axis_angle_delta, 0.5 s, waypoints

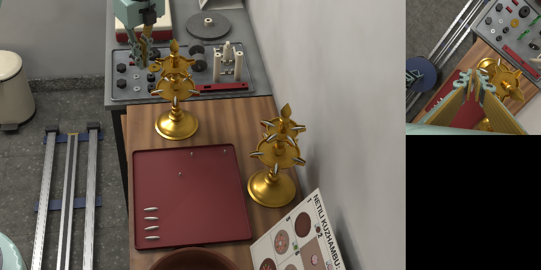R 630 -428 324, 6 3 -100, 52 -85 0, 6. Camera -563 -461 1283, 67 -9 -74, -11 -99 2

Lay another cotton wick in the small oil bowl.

position: 4.5 -2.4 2.1; rotation: 0.29 -0.33 0.90 21.9; gripper: 0.7
